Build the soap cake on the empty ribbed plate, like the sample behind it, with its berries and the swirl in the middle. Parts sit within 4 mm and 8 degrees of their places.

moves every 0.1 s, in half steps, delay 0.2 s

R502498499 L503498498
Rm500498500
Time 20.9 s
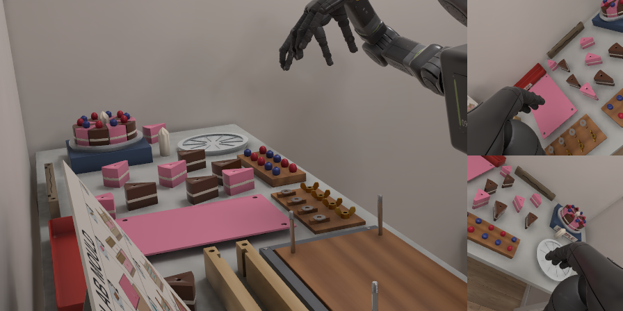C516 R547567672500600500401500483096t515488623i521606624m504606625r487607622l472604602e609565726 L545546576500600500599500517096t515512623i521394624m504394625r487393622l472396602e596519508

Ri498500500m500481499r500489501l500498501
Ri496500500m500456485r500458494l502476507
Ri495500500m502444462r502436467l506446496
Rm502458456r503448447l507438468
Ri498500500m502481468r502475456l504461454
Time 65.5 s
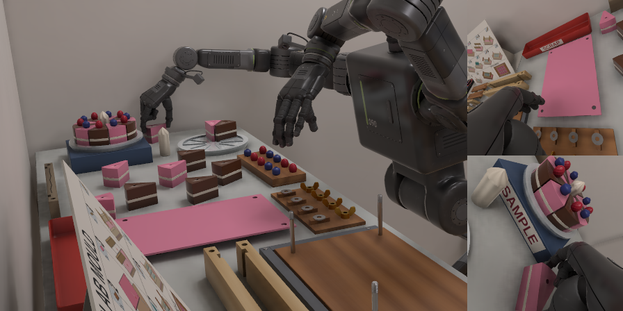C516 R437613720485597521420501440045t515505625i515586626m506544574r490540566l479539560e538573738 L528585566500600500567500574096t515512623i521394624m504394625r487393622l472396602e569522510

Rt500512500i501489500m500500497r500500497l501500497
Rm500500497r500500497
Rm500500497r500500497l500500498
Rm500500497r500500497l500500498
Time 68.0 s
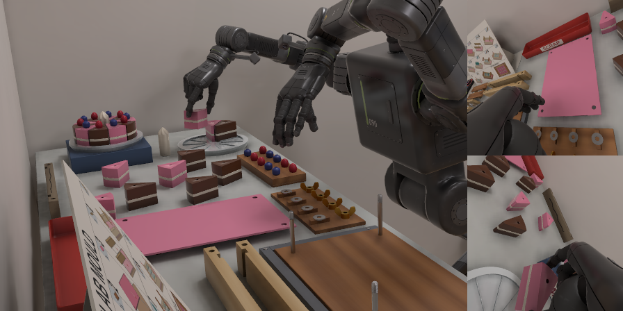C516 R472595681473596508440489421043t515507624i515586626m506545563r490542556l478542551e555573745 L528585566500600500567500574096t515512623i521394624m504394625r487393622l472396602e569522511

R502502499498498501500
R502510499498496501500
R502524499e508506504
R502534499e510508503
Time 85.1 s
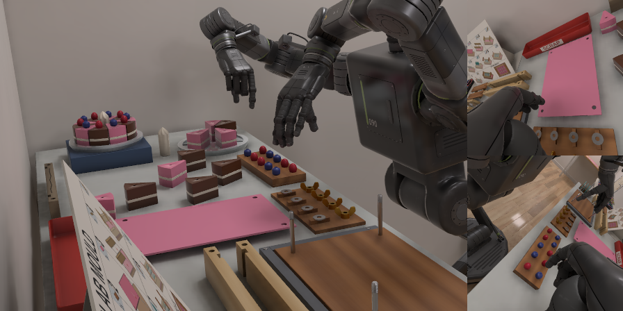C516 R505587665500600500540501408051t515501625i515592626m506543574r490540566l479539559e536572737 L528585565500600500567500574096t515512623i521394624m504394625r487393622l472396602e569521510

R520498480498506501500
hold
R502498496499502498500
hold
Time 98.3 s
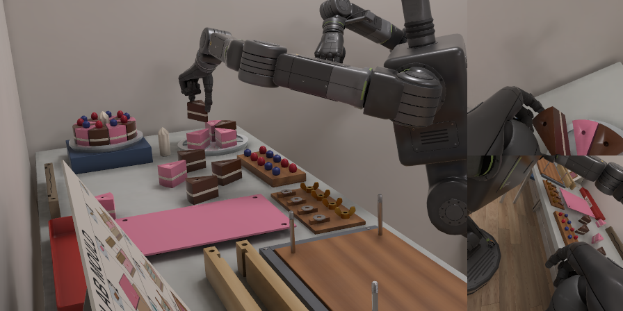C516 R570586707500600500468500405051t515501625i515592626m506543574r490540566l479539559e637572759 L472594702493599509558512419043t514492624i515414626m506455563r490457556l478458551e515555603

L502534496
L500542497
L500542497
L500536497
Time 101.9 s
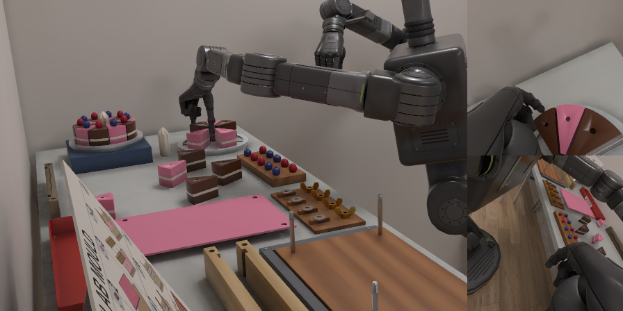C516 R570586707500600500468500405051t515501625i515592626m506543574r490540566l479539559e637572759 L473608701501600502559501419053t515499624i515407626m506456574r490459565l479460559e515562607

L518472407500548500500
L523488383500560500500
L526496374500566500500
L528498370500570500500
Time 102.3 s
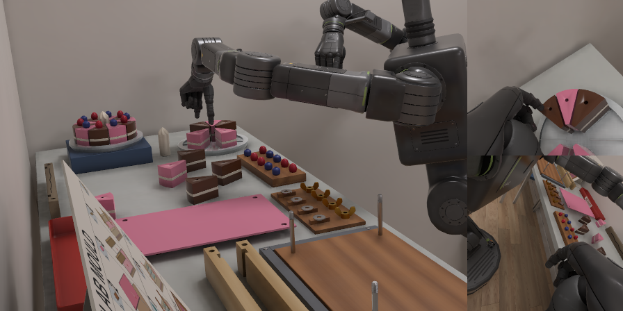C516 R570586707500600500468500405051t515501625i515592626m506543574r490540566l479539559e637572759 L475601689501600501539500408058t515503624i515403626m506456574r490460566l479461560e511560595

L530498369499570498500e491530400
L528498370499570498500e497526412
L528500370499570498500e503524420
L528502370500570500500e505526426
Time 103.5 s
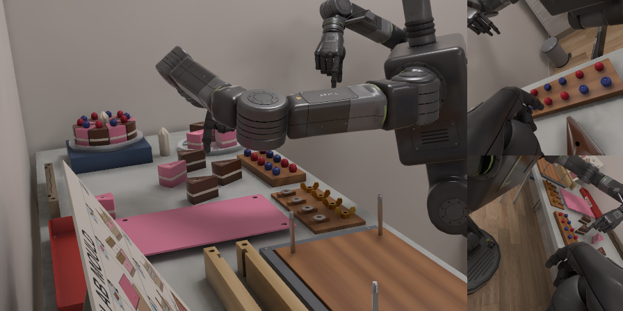C516 R570586707500600500468500405051t515501625i515592626m506543574r490540566l479539559e637571759 L490602618500600501420500440059t515503624i515402626m506456574r490460566l478461560e511573547

L503500488497506500500
hold
hold
hold
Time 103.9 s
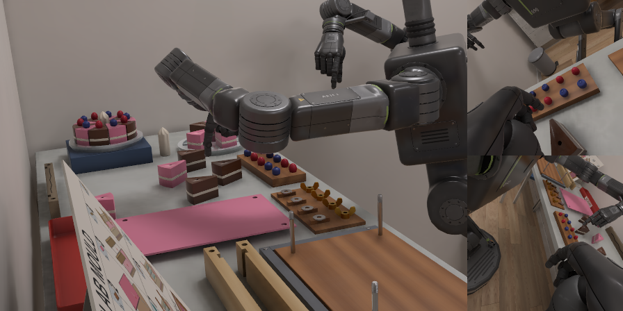C516 R570586707500600500468500405051t515501625i515592626m506543574r490540566l479539559e637571759 L492603612500600500414500449059t515503624i515402626m506456574r490460566l478461560e512573544

hold
hold
L501500502
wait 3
L500510497
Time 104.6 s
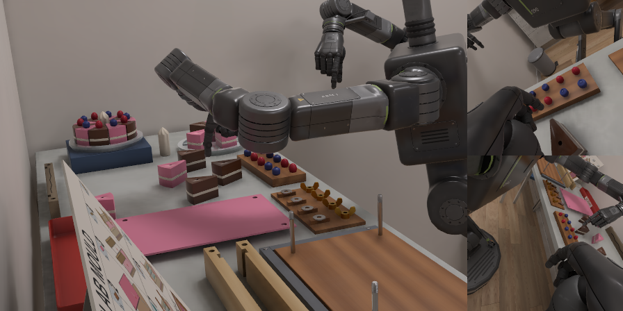C516 R570586707500600500468500405051t515501625i515592626m506543574r490540566l479539559e637571759 L492603613500600499414500449059t515503624i515402626m506456574r490460566l478461560e512573544

L500522497t500497500i500502500
L500536497i500501500
L500538497t500493501i500505501m500500498r500500498l500500499
L502534499t500499500i500502500m499500500r499500500l501500500
L502524499t500496500i500503500m500500499r500500499
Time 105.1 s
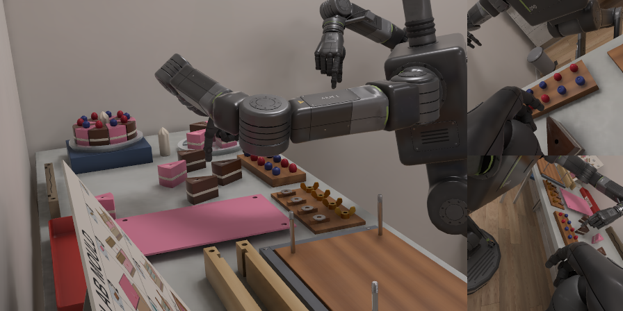C516 R570586707500600500468500405051t515501625i515592626m506543574r490540566l479539559e637571759 L491607613500600499414500449056t515501624i515404626m506456574r490460566l478461560e512575544

L502512499t500502499i500498499m500500501r500500501
Lt500499500i500499500
Lt500503500i500499500
Lt500497500i500502500
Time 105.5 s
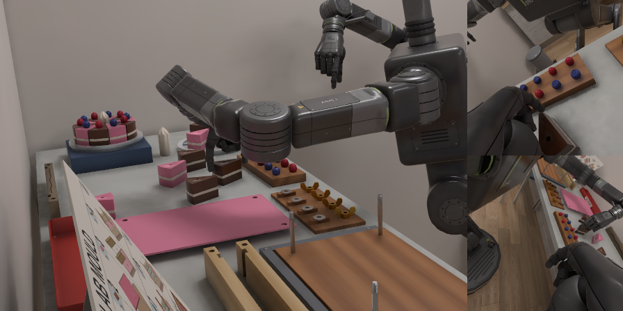C516 R570586707500600500468500405051t515501625i515592626m506543574r490540566l479539559e637571759 L491612613500600499414500449051t515498625i515407626m506456573r490460565l479461559e512578543

Lt500495500i500503500
Lt500496500
Lt500495500i500503500
Lt500496500
Lt500496500i500503500
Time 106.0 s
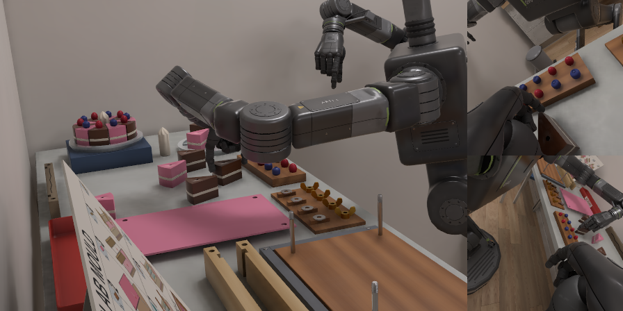C516 R570586707500600500468500405051t515501625i515592626m506543574r490540566l479539559e637571759 L491613613500600499414500449048t515495624i515408626m506456574r490460566l479461560e512578543

Lt500496500i500503500
Lt500501500
Lt500497500i500502500
Lt500492500i500506500m500500498r500500498l500500498
Lt501487499i501510500m500500497r500500497l500500497
Lm500500497l501500497
Lt501488499i501511500m500500497r500500497l501500497
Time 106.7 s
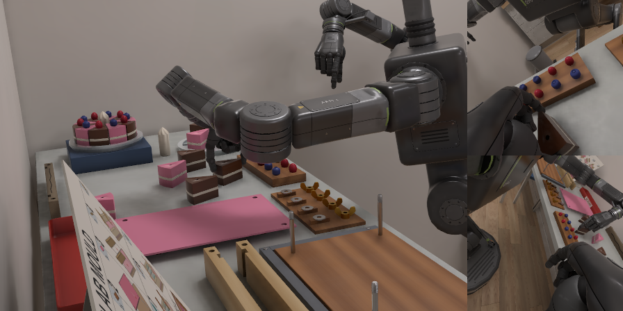C516 R570586707500600500468500405051t515501625i515592626m506543574r490540566l479539559e637571759 L491613613500600499414500449042t515491625i515411626m506456573r490460565l479461559e512578543

Lt500489499i500512500m500500497r500500497
Lm500500497l500500498
Lm500500497r500500497l500500498
L502492499
L502482499i501512500m500500497r500499497l500499498
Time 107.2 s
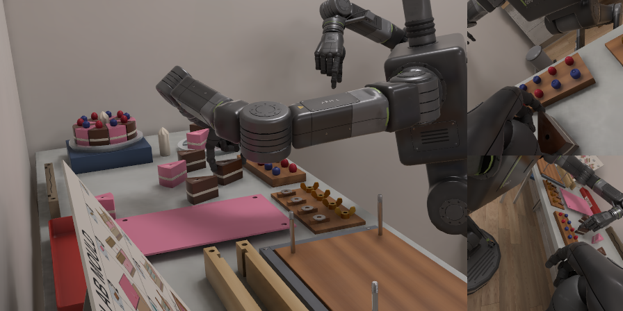C516 R570586707500600500468500405051t515501625i515592626m506543574r490540566l479539559e637571759 L491613613500600499414500449041t515490624i515411626m506456569r490460561l479461555e512578543

L502460503501498502500
L501432512501494502500m500500497l500499498e494466512
L496418535500484503500e490456527
L490422570497468502500m500499498r500499499l500499499e486454548
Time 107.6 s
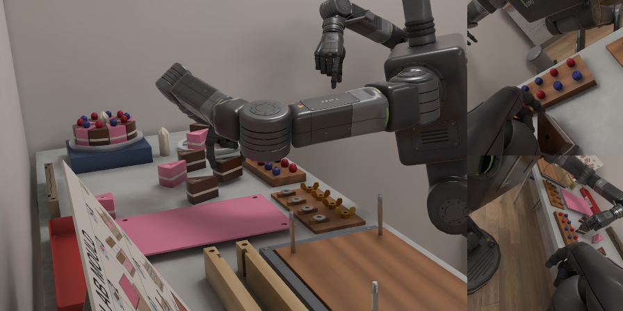C516 R570586707500600500468500405051t515501625i515592626m506543574r490540566l479539559e637571759 L491610613500600500414500449041t515490624i515412626m506456565r490460558l479460553e512577544

L485442604497454502500e483462565
L480468624495444504500e485472571
L479488633496438505500r499499499l500499499e486478578
L478496638495436506500e490478584
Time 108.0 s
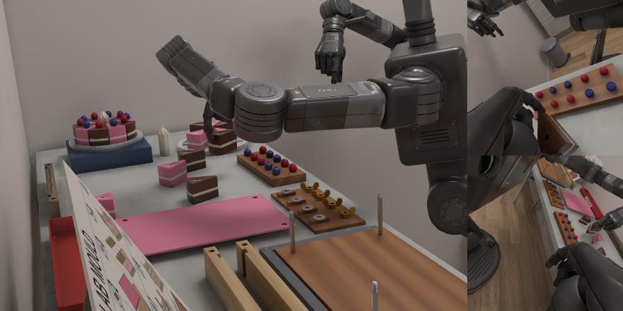C516 R570586706500600500468500405051t515501625i515592626m506543574r490540566l479539559e637571759 L489596625499600498425498434042t515490624i515412626m506455563r490459557l478459551e509569551

L478498638495436506500e495474591
L478498638494436505500e501472602
L479498630495440504500e506472602
L481498621495444504500e515474601
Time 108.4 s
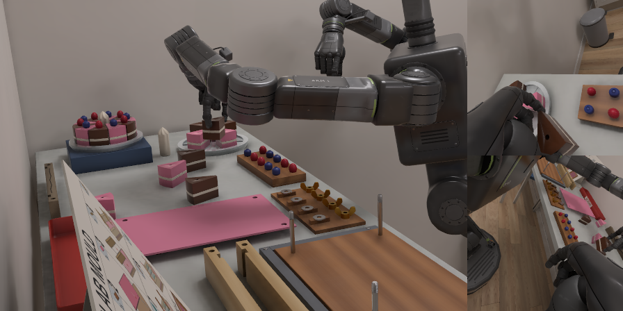C516 R570586707500600500468500405051t515501625i515592626m506543574r490540566l479539559e637571759 L485594651498600493458493410042t515490624i515412626m506455563r490458556l478458551e507564568

L483498595497456502500
L490498560500472503500
L495498526500486503500
L499498506501494502500
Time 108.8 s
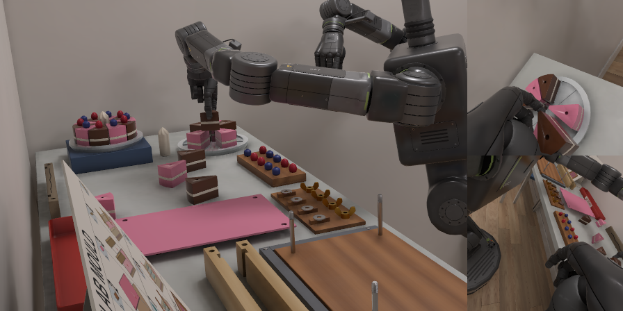C516 R570586707500600500468500405051t515501625i515592626m506543574r490540566l479539559e637572759 L481595674501599488492488401042t515490624i515412626m506455563r490458556l478458551e509559587

L502498499501498502500
L500498497
hold
L500498497
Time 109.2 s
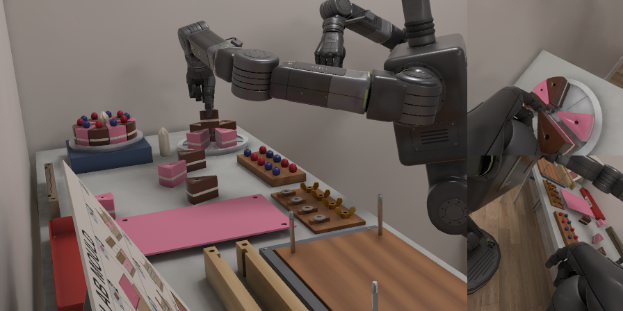C516 R570586707500600500468500405051t515501625i515592626m506543574r490540566l479539559e637572759 L480594678500599489499489401042t515490624i515412626m506455563r490458556l478458551e510559590

L502504499
L502512499
L502526499
L502536496
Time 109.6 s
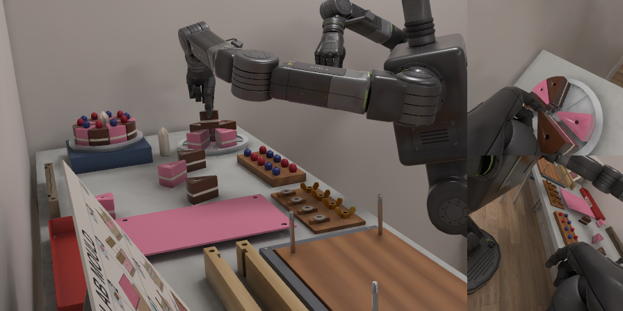C516 R570586707500600500468500405051t515501625i515592626m506543574r490540566l479539559e637572759 L480595678500599489499489401042t515490624i515412626m506455563r490458556l478458551e510559590

L502542496
L500542497
L500536497
L500530497
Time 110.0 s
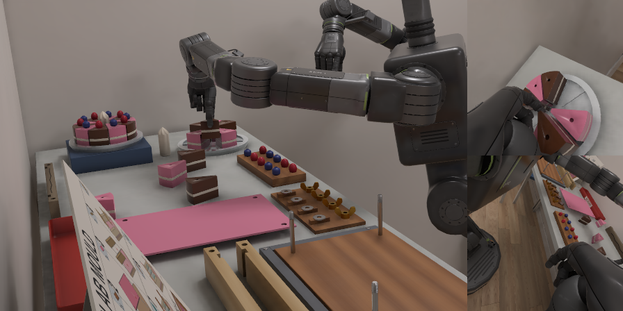C516 R570586707500600500468500405051t515501625i515592626m506543574r490540566l479539559e637572759 L480603678500599489499489401042t515490624i515412626m506455563r490458556l478458551e509562590

L503518498e498504501
L503512500
L502504503
L502502506503500500500
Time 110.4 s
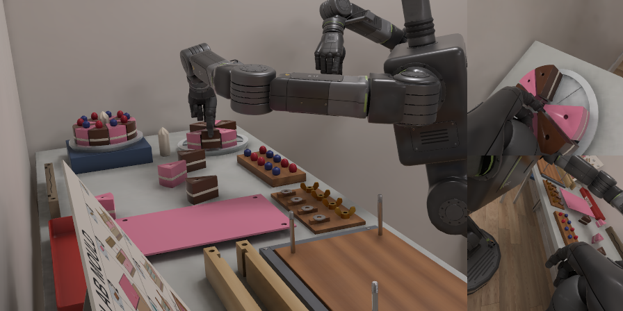C516 R570586707500600500468500405051t515501625i515592626m506543574r490540566l479539559e637572759 L480608678500599489499489401042t515490624i515412626m506455563r490458556l478458551e509566589

L502502503507500500500
L500502497514500499500
L500502490517500500500
L500502487514500499500
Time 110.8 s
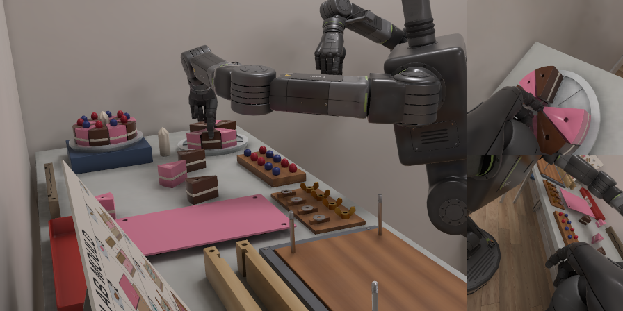C516 R570586707500600500468500405051t515501625i515592626m506543574r490540566l479539559e637572759 L480609679500600491499491400042t515490624i515412625m506455563r490458556l478458551e509566589

hold
hold
L503498498501500502500
hold
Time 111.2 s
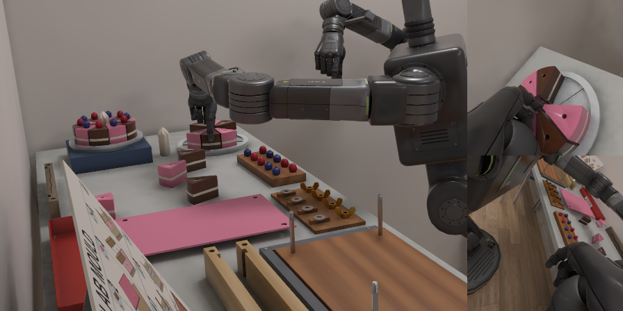C516 R570586707500600500468500405051t515501625i515592626m506543574r490540566l479539559e637572759 L480610678500600499499499400042t515490624i515412625m506455563r490458556l478458551e507569583

hold
hold
hold
Lt500491500i500508500r500499500
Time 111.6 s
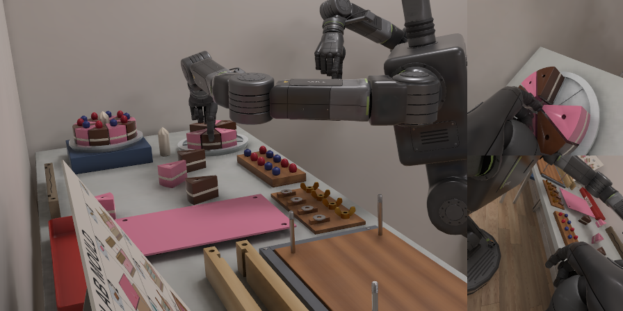C516 R570586707500600500468500405051t515501625i515592626m506543574r490540566l479539559e637572759 L480610678500600500499500400042t515490624i515412625m506455563r490458556l478458551e507569583

L500498497t500497500i500503500
Lt500501500i500499500r500501500
Lt500501500i500499500r500501500
Lt500502500i500498500
Lt500502500i500498500
Lt500507500i500494500m500500502r500500501l500501501
Lt500507500i500496500m500501506r500502503l500501503
Li500499500r500501506l501503504
Lt500503500m500500506r500501504l501501505
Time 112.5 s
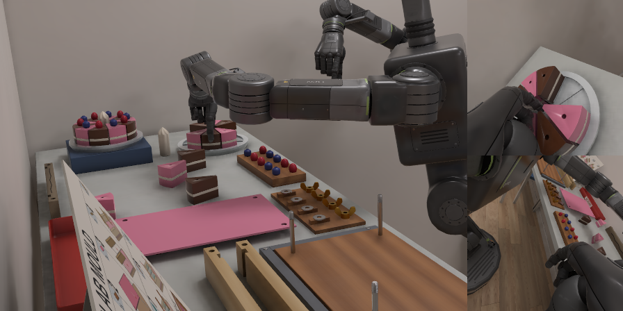C516 R570586707500600500468500405051t515501625i515592626m506543574r490540566l479539559e637572759 L480610678500600500499500400050t515496624i515406625m506455564r490458557l478459551e507569583

Lm500500506r500500503
Lr500500502l500500502
Lr500500502l500500502
Lm500500501r500500502
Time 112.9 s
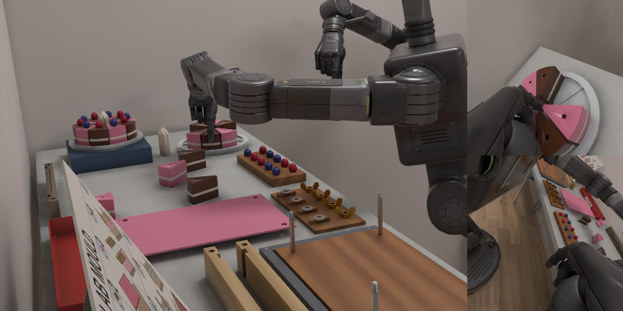C516 R570586707500600500468500405051t515501625i515592626m506543574r490540566l479539559e637572759 L480610678500600500499500400054t515500624i515406625m506456572r490460562l478460556e507569583

L502496499r500500502l501500502
L502488499r500500502
L501476494r500500502
L501458482500506500500l500500501
L501450462500512500500t500502500i500497500
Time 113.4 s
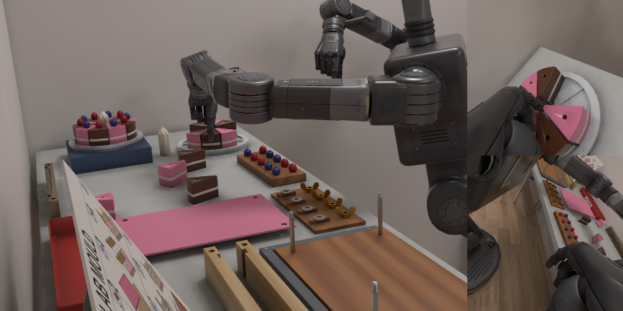C516 R570586707500600500468500405051t515501625i515592626m506543574r490540566l479539559e637572759 L480609678500600500499500400054t515500624i515406625m506456574r490460565l479461559e507569583

L498460427500526500500t500503500i500496500
L497478395500536500500e496504431
L495492372500546497500e497512422
L496498364500548497500e502514419
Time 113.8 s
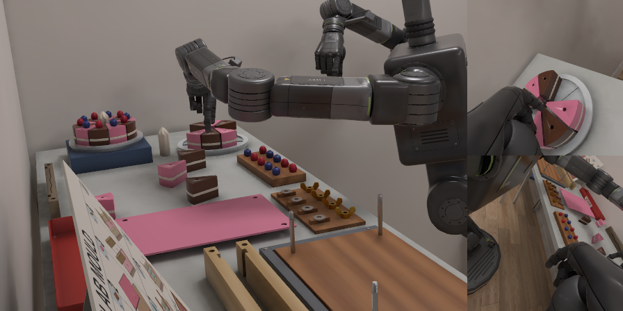C516 R570586707500600500468500405051t515501625i515592626m506543574r490540566l479539559e637572759 L480602669499600500488499401058t515503624i515403625m506456574r490460566l479461559e507567578

L498500360499550498500e506518424
L498500360500550500500e506514431
L498498360500552500500e510510436
L497502358499552498500e512508442
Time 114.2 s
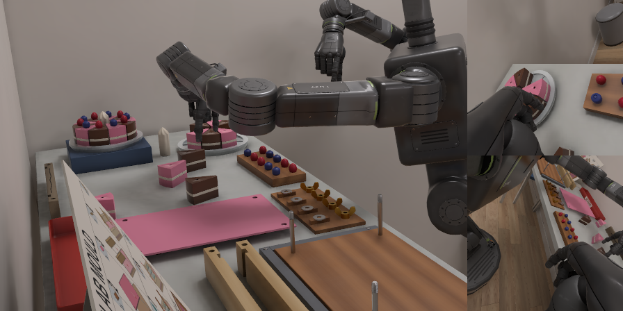C516 R570586707500600500468500405051t515501625i515592626m506543574r490540566l479539559e637571759 L479601644500600500458500409059t515503624i515402625m506456574r490460566l479461559e507569563

L495502359499552498500e512506449
L495504359499550498500e515506449
L498504360500550500500e516504448
L498504362500550500500e517492452
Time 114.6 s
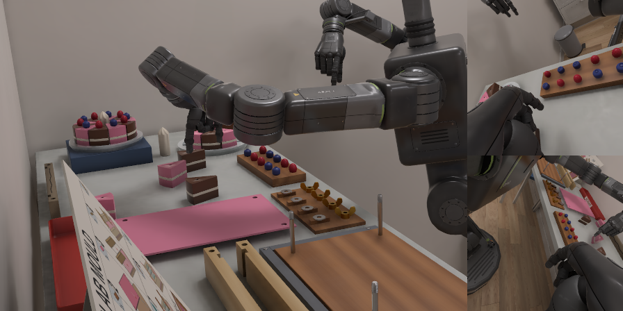C516 R570586707500600500468500405051t515501625i515592626m506543574r490540566l479539559e637571759 L478602617500600500430500428059t515503624i515402625m506456574r490460566l479461559e510571550

L498504370497548500500e519476456
L498502387497542500500e517464465
L499502418499528498500e514466475
L498500454499516498500e509474488
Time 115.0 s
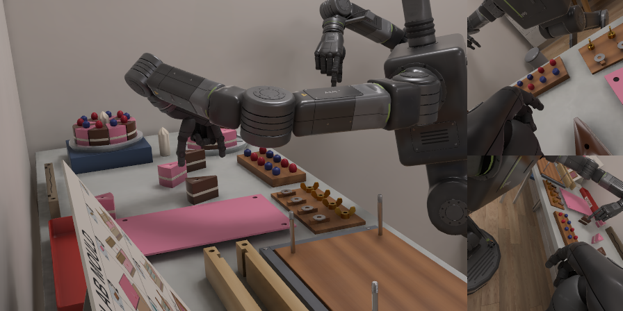C516 R570586706500600500468500405051t515501625i515592626m506543574r490540566l479539559e637572759 L478603592500600501411500454059t515503624i515402625m506456574r490460566l479461559e513570540

L500500480
hold
hold
hold
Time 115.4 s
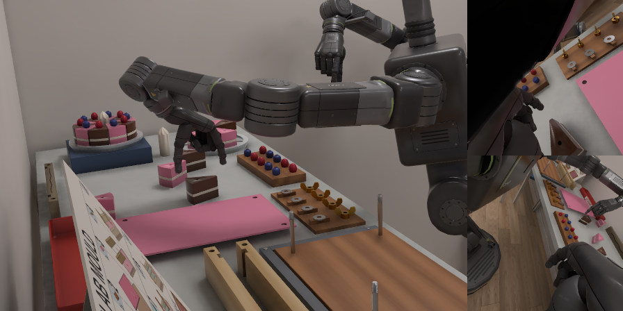C516 R570586706500600500468500405051t515501625i515592626m506543574r490540566l479539559e637572759 L477603584500600500407500463059t515503624i515402625m506456574r490460566l479461559e515565537

L503510500
L502524499t500497500i500503500
L502538499t500496501i500503501
L502538499t501492501i501508501m500500498r500500498l500500498
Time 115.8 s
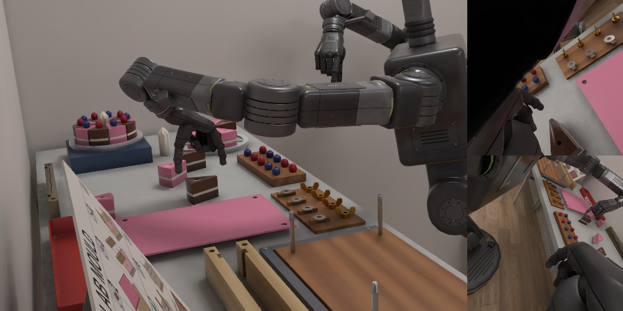C516 R570586706500600500468500405051t515501625i515592626m506543574r490540566l479539559e637572759 L478604584500600500407500463059t515503624i515402625m506456574r490460566l479461559e515565537

L502534499t500499500i500501500m500500501r500500501l501500500
L500522500t500496500i500504500m500500499r500500499
L502512499t500503499i500497499m500500501r500500501l500500501
hold
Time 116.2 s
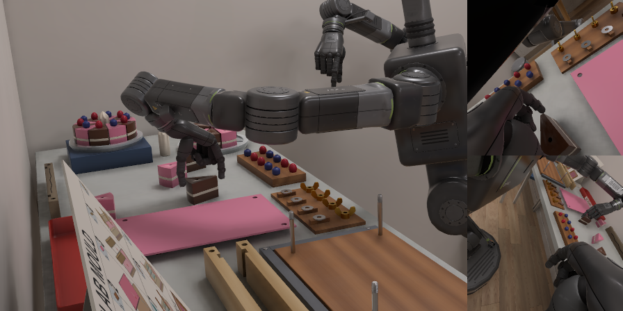C516 R570586706500600500468500405051t515501625i515592626m506543574r490540566l479539559e637572759 L477611584501600500407500463051t515498625i515408626m506456573r490460565l479461559e515568536

Lm500500501
Lt500497500i500502500
Lt500494500i500505500
Li500505500
Lt500495500i500505500
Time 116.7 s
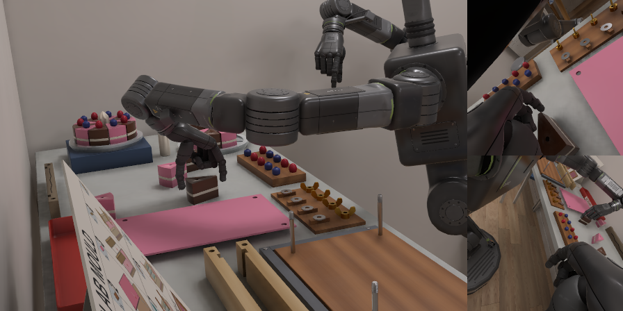C516 R570586706500600500468500405051t515501625i515592626m506543574r490540566l479539559e637572759 L478612584500600500407500463053t515500624i515406625m506456574r490460566l478461559e515569536

Lt500495500i500505500
Lt500495500i500505500
Lt500498500i500502500
Lt500493500i500507500m500500498r500500499l501500499
Lt500489500i500511500m500500497r500500497l501500497
Lt500488500i501512500m500500497
Lt500487500i501513500m500500497r500500497
